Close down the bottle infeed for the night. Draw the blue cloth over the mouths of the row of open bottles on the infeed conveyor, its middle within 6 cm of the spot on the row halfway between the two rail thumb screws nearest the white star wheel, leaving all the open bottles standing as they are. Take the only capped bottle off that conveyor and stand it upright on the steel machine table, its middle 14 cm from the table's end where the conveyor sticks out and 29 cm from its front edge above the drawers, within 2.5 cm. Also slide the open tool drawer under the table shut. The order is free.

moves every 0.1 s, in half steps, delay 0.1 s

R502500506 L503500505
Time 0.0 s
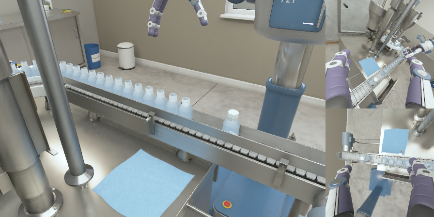C531 R512533408507590457412526541126t500425646i512574647m488574647e545443502 L573515359404529496484459590126t500575645i512426647m488426647e672441410

R496508501501502502500
R489528488505504504500
R483556471509506506500
R478578459511508509500t500501500i500499500m500499500
R476588453512508511500t500503501i500498501m500498501
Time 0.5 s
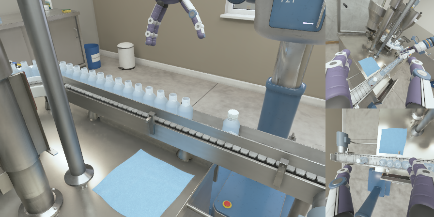C531 R508543403502592462413520545126t500425646i512573647m488573647e545444489 L573514359404529496483459590126t500575645i512426647m488426647e672441410

R475590452512508511500t500507503i500494502m500494502
R479590454509506511500t500504501i500497501m500497501
R482588454508506512500t500512504i500490503m500490503
R482590454508506512500t500500498i500499499m500499499
R483590453507506510500t500499497i500500498m500500498
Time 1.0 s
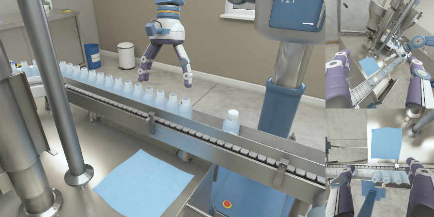C531 R502567389491595472414507551114t500435649i512566649m488566649e545457461 L573514359404529496483459590126t500575645i512426647m488426647e672441410

R486592454504506509500t500497497i500502498m500502498
R488594453504504509500t500501499i500499499m500499499
R488592457504504509500t500503499i500497499m500497499
R490594459501504509500t500508502i500495501m500495501
R491598465498504508500t500501500i500498500m500498500
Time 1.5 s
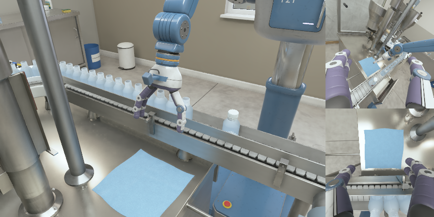C531 R498592377483596477416498555112t500435646i512564647m488564647e543477443 L573515359404529496483459590126t500575645i512426647m488426647e672441410

R490600471498504508500t500508501i500494501m500494501
R489596476497506507500t500497499i500501499m500501499
R489590481496506505500t500506501i500495501m500495501
R490572485496506505500t500495499i500503499m500503499
R492550491t500497499
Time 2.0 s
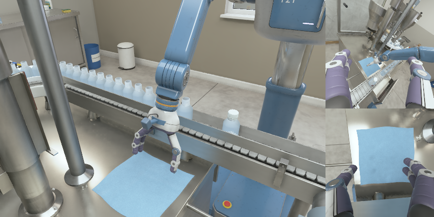C531 R495616369478595477419495558104t500439647i512561648m488561648e540500435 L573515359405529496483459590126t500575645i512426647m488426647e672441410

R494526499497504502500
R498508504497502502500
hold
hold
hold
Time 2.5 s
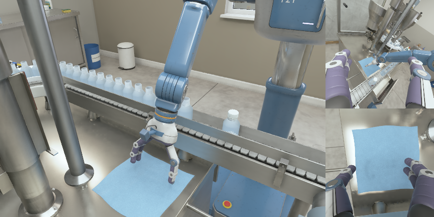C531 R494620369476594475420495559111t500435645i512564647m488564647e539504434 L573515359404529496484459590126t500575645i512426647m488426647e672441410

R503496505
R502500503
R500518500
R498538501502500499500
R498556504503498498500
R499558506504498499500
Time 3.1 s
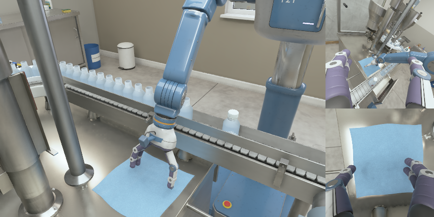C531 R493627367477594476419495559111t500435645i512564647m488564647e538513434 L573514359404529496484459590126t500575645i512426647m488426647e672441410

R506556513504500499500
R512546521505500497500
R516536528505500497500
R520532534
R524532539
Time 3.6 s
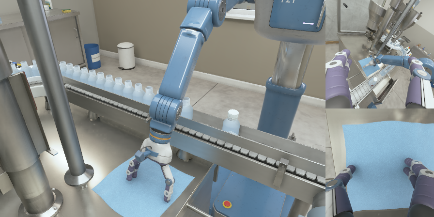C531 R490633364477594475419496559113t500434645i512564647m488564647e538524435 L573514359404529496484459590126t500575645i512426647m488426647e672441410

hold
hold
Rt500502501
hold
Rt500504501i500499500m500499500
R525528548t500513502i500492502m500492502
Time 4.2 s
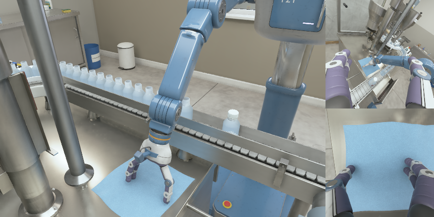C531 R490633363477594474419496559113t500434645i512564647m488564646e538524435 L573514359404529496484459590126t500575645i512426647m488426647e672441410

R523526549t500525502i500484502m500483502
R522526551t500537500i500475502m500474502
R520528552512500497500t500535498i500476500m500475500
R520530552t500527496i500480499m500479499
R522528548511500498500t500518494i500483496m500479496
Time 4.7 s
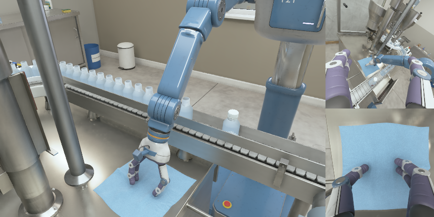C531 R488633364476594475419495559049t500473645i512536648m488541648e537524435 L573514359404529496484459590126t500575645i512426647m488426647e672441410

R525526546t500514494i500484495m500479495
R528522542511502498500t500508496i500490496
R529518536511502498500t500498500i500498499m500495499
R528514532510500501500t500491506i500501503m500500503
R530512531510500501500t500491505i500504503m500505503
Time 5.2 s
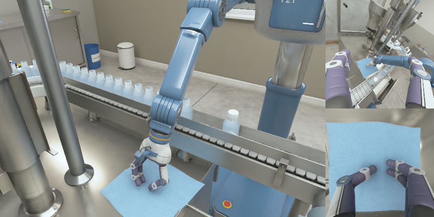C531 R489634365474594478419492559025t500481642i512523645m488523644e538524434 L573515359404529496484459590126t500575645i512426647m488426647e672441410

R530510531510500501500t500500502i500499501m500499501
Rt500515495i500489497m500489497
R522514536t500526489i500480493m500480494
Rt500527487i500478492m500478492
Rt500495505i500501503m500501503
